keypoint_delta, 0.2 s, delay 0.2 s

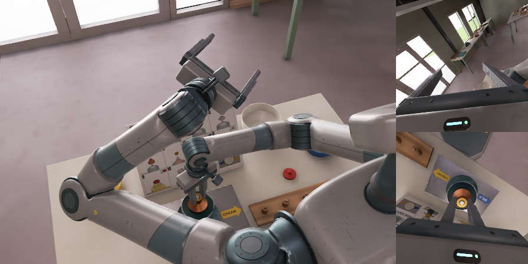R -19 1174 674, 0 100 0, -77 0 -63, 31. L 72 610 727, 43 21 88, 78 41 -47, 128. Camera 2130, -1 77 63, 100 2 0

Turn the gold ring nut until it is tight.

R499500500512500507490500494 L500500500500500501500500500
